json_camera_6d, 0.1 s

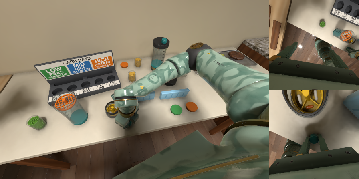R -28 161 534, 0 63 78, 56 -65 52, 28. L -465 34 198, 0 63 78, 90 -34 28, 110. Base. Head -26 51. Camera 530, 0 -63 -78
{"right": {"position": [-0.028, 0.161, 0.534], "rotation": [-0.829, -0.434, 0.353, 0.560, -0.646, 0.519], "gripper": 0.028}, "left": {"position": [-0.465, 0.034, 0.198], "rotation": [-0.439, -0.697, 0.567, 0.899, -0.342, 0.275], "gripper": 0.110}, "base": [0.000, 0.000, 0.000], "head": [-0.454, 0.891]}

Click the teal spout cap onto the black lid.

{"right": {"position": [-0.029, 0.158, 0.531], "rotation": [-0.829, -0.435, 0.352, 0.560, -0.646, 0.518], "gripper": 0.018}, "left": {"position": [-0.465, 0.034, 0.198], "rotation": [-0.439, -0.697, 0.567, 0.899, -0.342, 0.275], "gripper": 0.110}, "base": [0.000, 0.000, 0.000], "head": [-0.454, 0.891]}
